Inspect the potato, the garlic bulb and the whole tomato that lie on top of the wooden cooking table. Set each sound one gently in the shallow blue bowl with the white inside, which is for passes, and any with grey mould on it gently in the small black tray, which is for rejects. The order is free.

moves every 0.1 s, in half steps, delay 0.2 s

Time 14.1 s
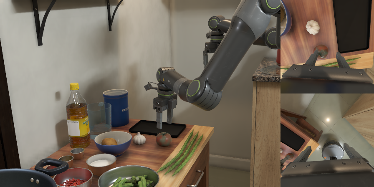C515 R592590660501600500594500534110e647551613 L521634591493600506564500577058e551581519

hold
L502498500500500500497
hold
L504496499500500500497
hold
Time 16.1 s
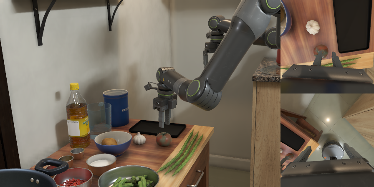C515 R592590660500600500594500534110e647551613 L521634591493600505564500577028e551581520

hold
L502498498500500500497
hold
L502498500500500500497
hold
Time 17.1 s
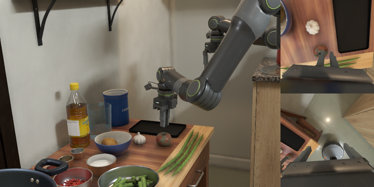C515 R592590660500600500594500534110e647551613 L521634591493600505564500577016e551581519

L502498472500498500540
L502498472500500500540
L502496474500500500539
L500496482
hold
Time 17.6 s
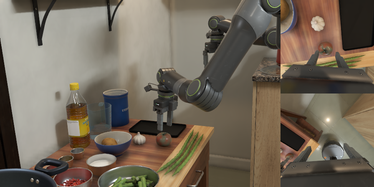C515 R592590660500600500594500534110e647551613 L521633584493600505563500578056e550579511

hold
hold
hold
hold
L502518498500500500497
L500538500
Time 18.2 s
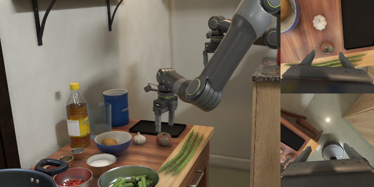C515 R592590660500600500594500534110e647550613 L521633583493600505563500578081e549578511

L498550502500502500500
L498552502500502500497
L500544502
L500530500
L502514500
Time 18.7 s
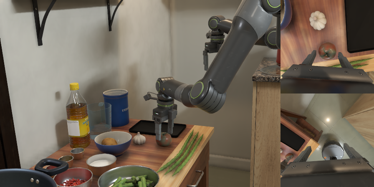C515 R592590660500600500594500534110e647551613 L520645583494600505564500577075e554582514

L502502500
hold
L502498498500500500497
hold
hold
L502496498500500500497
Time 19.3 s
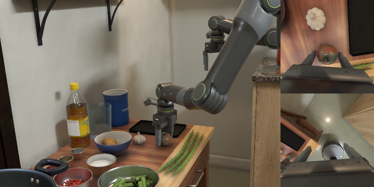C515 R592590660500600500594500534110e647551613 L520649584494600505564500577072e555582515

hold
L502498498500500500497
hold
L500498498500500502497
hold
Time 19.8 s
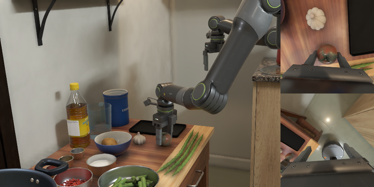C515 R592590660500600500594500534110e647551613 L520648584494600505564500577066e555582515

hold
hold
L502498498500500500497
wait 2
L504480501
L504458503
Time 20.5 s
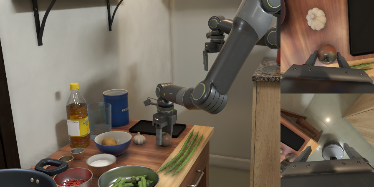C515 R592590660501600500594500534110e647550613 L520648584493600505564500577063e555582515

L504440513502500500500
L507436525
L508448531
L506468529
L504486517
